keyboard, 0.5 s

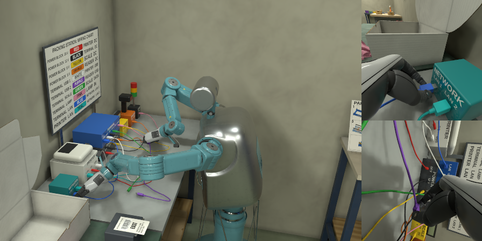R -136 898 1780, -25 64 73, -95 0 -33, 5, tips 15 33 124, 15 60 126, 7 45 65. L -404 937 1335, -70 70 13, 21 3 98, 4, tips 16 -34 124, 15 -62 125, 6 -45 64. Base. Camera 974, 2 40 92, 100 -4 0

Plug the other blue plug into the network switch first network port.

R> x5 L> a8 f1 w4 q4 x4 thumb 4 -32 -19 index 7 32 -20 middle 0 0 -1
